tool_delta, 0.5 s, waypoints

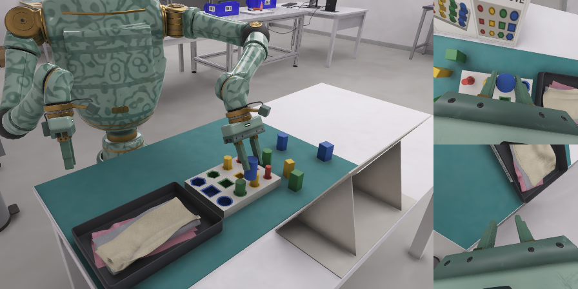R -376 461 714, 12 94 -32, 32 -34 -89, 39. L 102 481 751, 28 88 -38, -80 0 -60, 36. Base. Camera 1367, 1 49 87, 100 -1 0

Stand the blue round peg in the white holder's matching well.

R500500500 L472575525497500505490 B500500500
